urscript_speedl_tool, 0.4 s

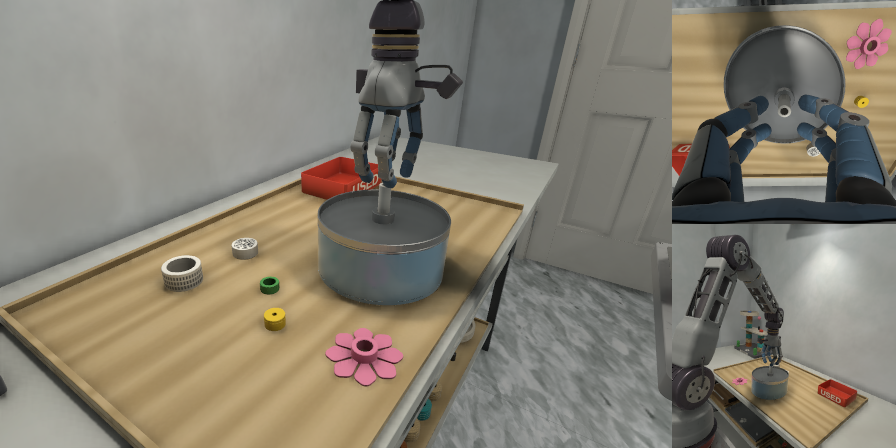R 76 184 554, 1 100 0, -56 0 -83, 32, tips 18 -24 147, 18 24 146, -18 24 146, -18 -24 146. Base. Camera 362, 1 44 90, 100 -1 0

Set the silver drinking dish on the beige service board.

speedl(in_tool([-0.002, 0.001, 0.094, 0.00, 0.00, 0.00]), a=5)
rq_move(208)
set_thumb([0.000, 0.013, 0.000])
set_index([0.000, -0.013, 0.000])
set_middle([0.000, -0.009, -0.001])
set_ring([0.000, 0.011, 0.000])
set_base([0.000, 0.000, 0.000])
